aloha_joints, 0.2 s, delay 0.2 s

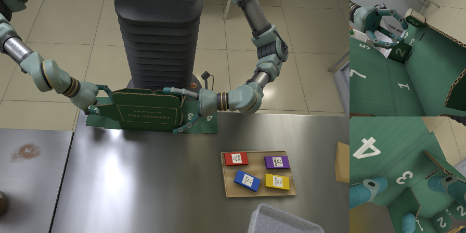R joints 85 51 -98 103 -90 68 94, 469 -159 45, -7 51 -86, -33 80 50, 56, tips 0 -36 147, 31 18 147, -31 19 147. L joints 36 39 -38 97 -85 75 153, 468 71 85, -4 -96 -28, -86 17 -47, 142, tips 0 89 142, 78 -45 142, -78 -45 142. Torso joints 360. Base. Camera 867 74 789, -45 0 -89, -4 100 2
[0.634, 0.686, -0.670, 1.691, -1.480, 1.317, 2.662, 1.00, 0.000, 0.089, 0.142, 0.078, -0.045, 0.142, -0.078, -0.045, 0.142, 1.479, 0.882, -1.714, 1.794, -1.565, 1.191, 1.645, 0.40, 0.000, -0.036, 0.147, 0.031, 0.018, 0.147, -0.031, 0.019, 0.147, 0.360, 0.000, 0.000, 0.000]

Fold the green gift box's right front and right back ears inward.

[0.634, 0.685, -0.670, 1.689, -1.479, 1.320, 2.658, 1.00, 0.000, 0.087, 0.143, 0.078, -0.045, 0.142, -0.076, -0.042, 0.143, 1.478, 0.944, -1.738, 1.863, -1.519, 1.252, 1.543, 0.40, 0.000, -0.036, 0.147, 0.032, 0.018, 0.146, -0.032, 0.018, 0.147, 0.360, 0.000, 0.000, 0.000]
